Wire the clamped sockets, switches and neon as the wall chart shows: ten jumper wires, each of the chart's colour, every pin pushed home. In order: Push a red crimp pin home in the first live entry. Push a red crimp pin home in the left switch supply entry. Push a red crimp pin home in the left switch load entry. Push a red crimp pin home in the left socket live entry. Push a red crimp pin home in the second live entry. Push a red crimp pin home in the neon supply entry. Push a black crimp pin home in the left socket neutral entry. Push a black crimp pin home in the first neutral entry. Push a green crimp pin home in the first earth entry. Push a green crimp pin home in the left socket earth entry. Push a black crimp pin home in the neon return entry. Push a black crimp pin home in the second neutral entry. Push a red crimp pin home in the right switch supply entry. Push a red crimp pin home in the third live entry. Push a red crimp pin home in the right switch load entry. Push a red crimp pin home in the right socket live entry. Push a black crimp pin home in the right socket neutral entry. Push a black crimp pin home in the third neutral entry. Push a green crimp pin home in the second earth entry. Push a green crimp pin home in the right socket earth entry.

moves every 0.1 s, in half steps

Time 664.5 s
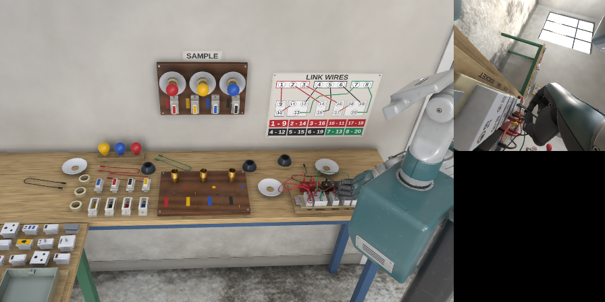C538 R607743505418538542454500411000t518538606i519553608m507545562r490543556l478542551e713664492

R506510494517498528500
R504512496514500525500
R501512496511500517500
R501510496509500511500
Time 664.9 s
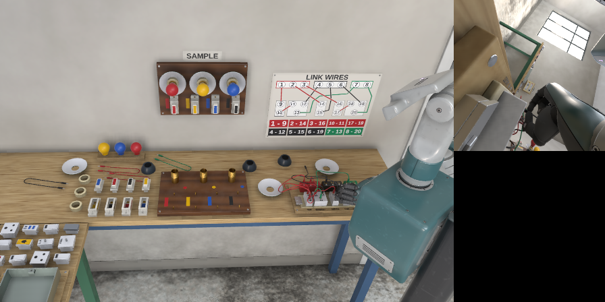C538 R608745505413521545454501411000t518538606i519553608m507545562r490543556l478542551e710667496

R501508496
R500506497
R499502499501500501500
hold
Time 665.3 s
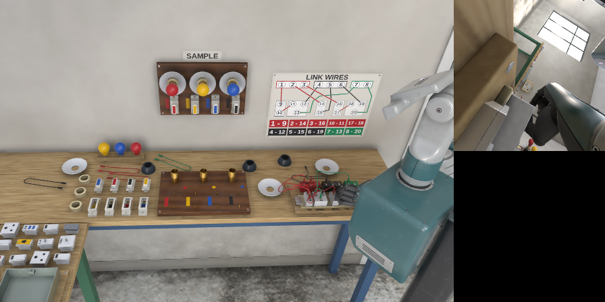C538 R608746505413518545454501411000t518538606i519553608m507545562r490543556l478542551e709668497

hold
hold
hold
hold
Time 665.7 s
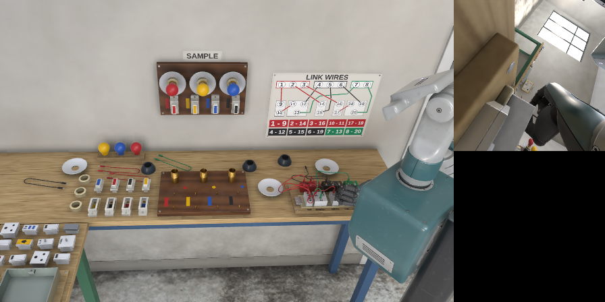C538 R608746505413518545454501411000t518538606i519553608m507545562r490543556l478542551e709668497

hold
R499502496
R499504496
R500508497
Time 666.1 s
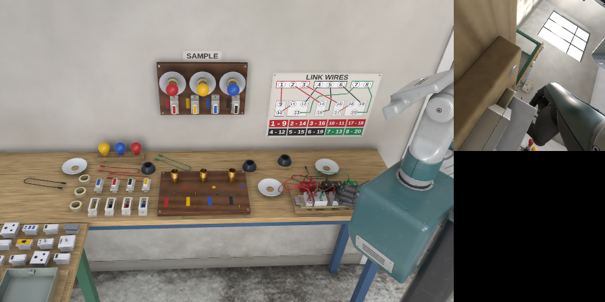C538 R608747505413518545454501411000t518538606i519553608m507545562r490543556l478542551e708669498

R500510497
hold
hold
Rt502516490i503486490m500500501
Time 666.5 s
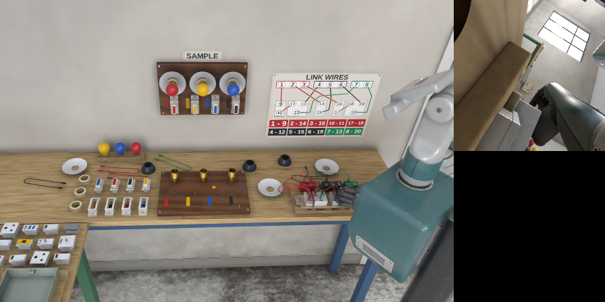C538 R608748505413518545454501411000t518538606i519553608m507545562r490543556l478542551e708669498

Rt503518488i504484488
Rt504522484i505480484
R500504497t504524482i505478482
R500506497497500500500t504526479i506477479
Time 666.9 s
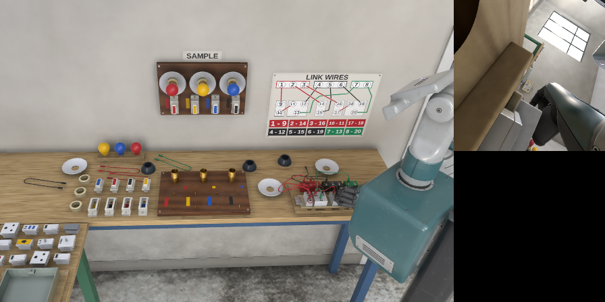C538 R608748505413518545454501411000t518538606i519552608m507545563r490543556l478542551e708670498

R500506497
R500506497
hold
hold
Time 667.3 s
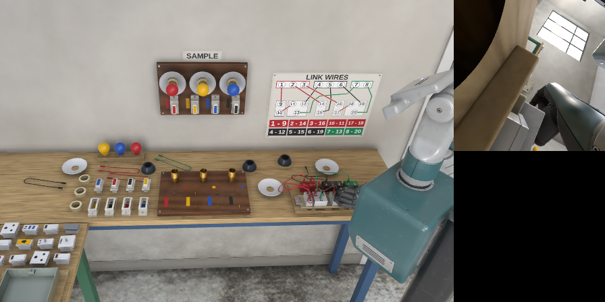C538 R608749505413518545454500411000t517538606i519553608m507545563r490543556l478542551e707670499

hold
R499502496t502514491i503486491
R499500496500500497500t500499500i500499500
R499496496494500489500i500501500
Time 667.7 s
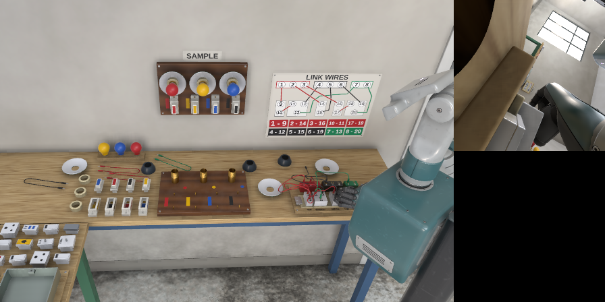C538 R608749504413520545454500411000t517537606i519553609m507545563r490543556l478542551e707670499

R499492499487500479500t500498500i500502500
R497488500481500468500t501498500i500502500
R497488500479500462500t500497500i499503500
R497488500477500461500t500497500i499503500
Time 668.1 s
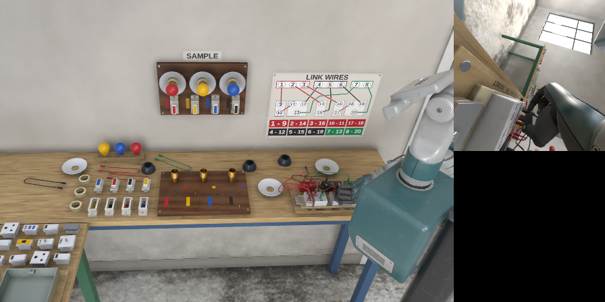C538 R608748505421546540455499411001t517535606i518556609m507545563r490543556l478542551e711666494

R499490501479500462500t500499500i500504499m500499505r500498503l500498504
R497490500479500462500t500501500i500502499m499499506r500499503l500499503
R496492501477500463500m499500506r500498506l501498506
R496492501476500462500m500500506r500499503l501499504
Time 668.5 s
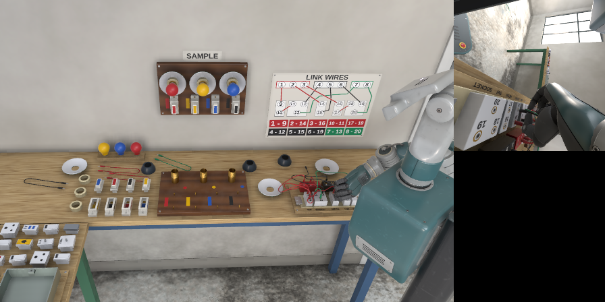C538 R608747505436571530455498411002t517535606i518559608m506544569r490541561l479539556e711664494

R497494500477500461500l500500503
R497496500476500456500m500499504r500500502l500500502
R496496501471500449500m500500502
R494496503467500442500r500500502
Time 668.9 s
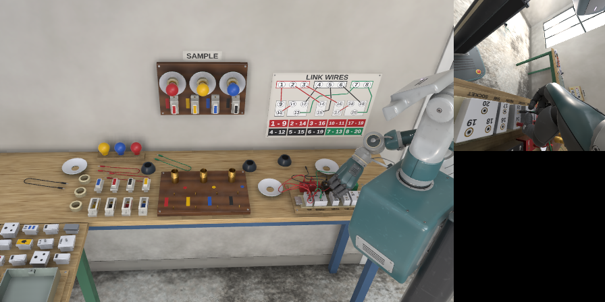C538 R608747505464592514455496411001t517535606i518559608m507544574r490541563l478539559e706668500

R496496501468500444500r500500502l501500501
R496496499474498452500
R497498497481498465500r500500502
R497500497487500476500m499500501r500499501
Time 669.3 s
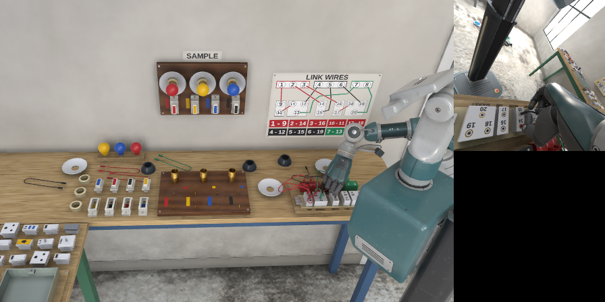C538 R608747505494600498454495411001t517535606i518559608m507544574r490541565l479539559e695675510

R500500497493500487500r500499501
hold
hold
hold
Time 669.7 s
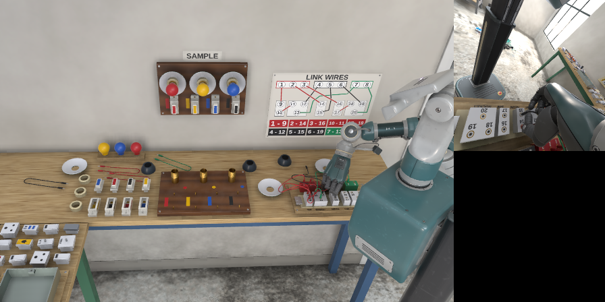C538 R609747505498600495454495411001t517535606i518559608m506544574r490540566l479539559e693676511

hold
hold
hold
hold
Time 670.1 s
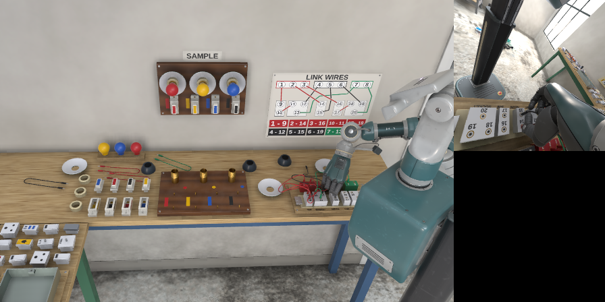C538 R609747505498600495454495411001t517535606i518559608m506544574r490540566l479539559e693676511

R499502496
hold
R500500497m501499500
hold
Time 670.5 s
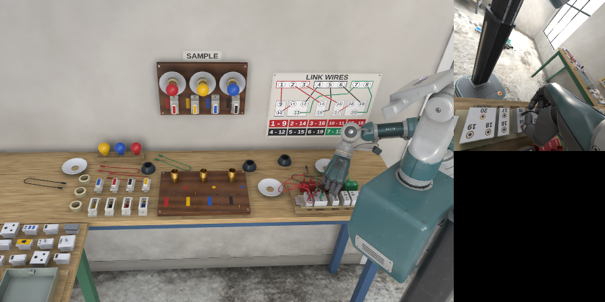C538 R609747505498600495454495411001t517535606i518559608m506543574r490540566l479539559e693676511

Rt500502500i500497500
R501502496t500504500i500495500m500501500
R504504496t500504500
Rt500503500i501495500
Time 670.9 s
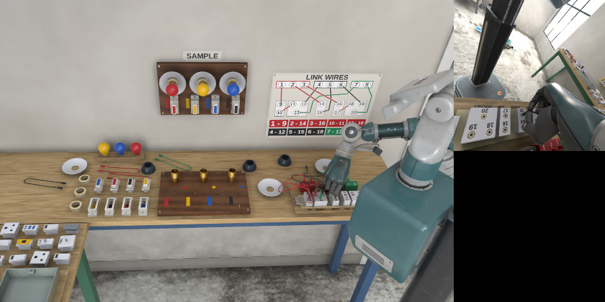C538 R609747505498600496454495411000t517539606i519554608m507543574r490540566l479539559e693676511

Rt500503500i501495500
Rt500503500
Rt500502500i500499500
R499504499t502511493i502490493m500500499r500500499l500500499
